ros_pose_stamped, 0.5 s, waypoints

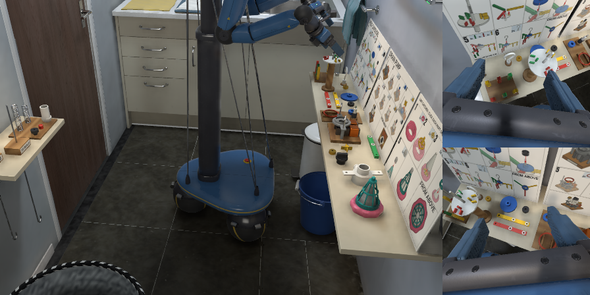R 422 -167 1079, 65 34 -68, 46 -89 0, 94. L 424 163 1079, 64 -35 -68, -47 -88 0, 94. Base. Camera 142 -1969 1689, -9 84 -53, 99 11 2
right_pose: {position: {x: 0.4223, y: -0.1669, z: 1.0789}, orientation: {x: -0.891, y: -0.217, z: -0.387, w: 0.094}}
right_gripper: {position: 0.0940}
left_pose: {position: {x: 0.4237, y: 0.1632, z: 1.0785}, orientation: {x: 0.889, y: -0.223, z: 0.387, w: 0.099}}
left_gripper: {position: 0.0939}
base: {forward: 0.0000, left: 0.0000, turn_left: 0.000}

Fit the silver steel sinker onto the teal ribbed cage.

right_pose: {position: {x: 0.4229, y: -0.1685, z: 1.0791}, orientation: {x: -0.889, y: -0.221, z: -0.389, w: 0.096}}
left_pose: {position: {x: 0.4243, y: 0.1625, z: 1.0780}, orientation: {x: 0.889, y: -0.223, z: 0.387, w: 0.098}}
base: {forward: -0.0002, left: 0.0523, turn_left: 0.000}
